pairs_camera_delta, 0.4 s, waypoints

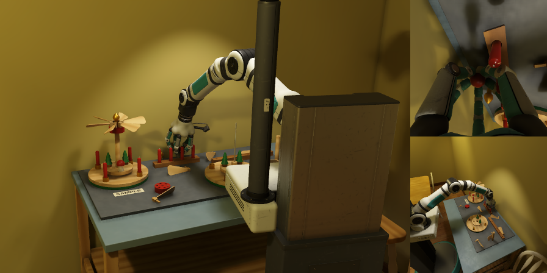R -115 53 2019, -22 83 51, -73 21 -65, 28, tips 0 -23 146, 20 -7 147, 12 16 147, -14 19 146, -23 -7 147. Base. Camera 772, 2 -95 -33

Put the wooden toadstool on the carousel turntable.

position x=+1 y=-14 z=-6 rotation rx=-0.1 ry=+0.0 rz=+0.0 grip=-17 thumb thumb_x=+0 thumb_y=+12 thumb_z=-5 index index_x=-16 index_y=+5 index_z=-9 middle middle_x=-11 middle_y=-15 middle_z=-9 ring ring_x=+9 ring_y=-12 ring_z=-8 little little_x=+17 little_y=+5 little_z=-8 | base forward=+0 left=+0 turn_left=+0.0
